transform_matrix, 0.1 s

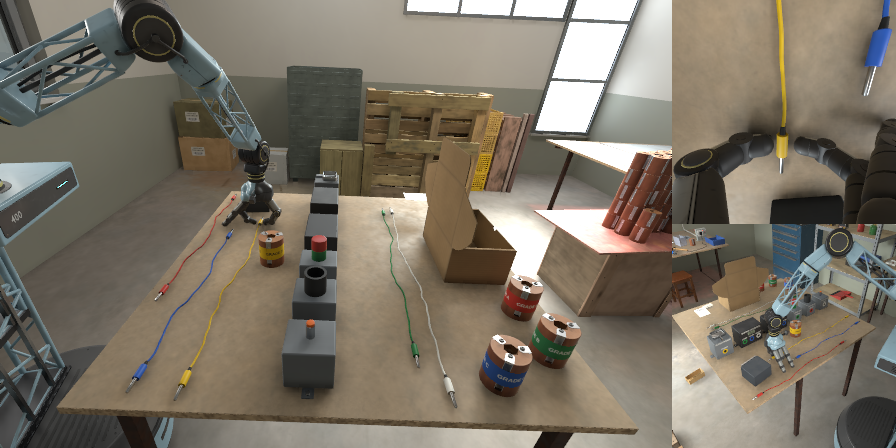R 695 281 783, 0 0 -100, -96 26 0, 23, tips 0 -25 158, 30 123 159, 0 22 160, -30 123 159. Base. Camera 697 -836 1360, 23 86 -46, 97 -24 4
matrix: -0.264 -0.965 0.001 0.695 -0.965 0.264 -0.003 0.281 0.002 -0.002 -1.000 0.783; gripper: 0.023; thumb: 0.000 -0.025 0.158; index: 0.030 0.123 0.159; middle: 0.000 0.022 0.160; ring: -0.030 0.123 0.159
base: 0.000 0.000 0.000

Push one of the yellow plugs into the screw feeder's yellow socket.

matrix: -0.256 -0.967 0.006 0.694 -0.967 0.256 -0.010 0.276 0.008 -0.009 -1.000 0.780; gripper: 0.017; thumb: 0.000 -0.020 0.158; index: 0.030 0.126 0.156; middle: 0.000 0.017 0.160; ring: -0.030 0.126 0.156
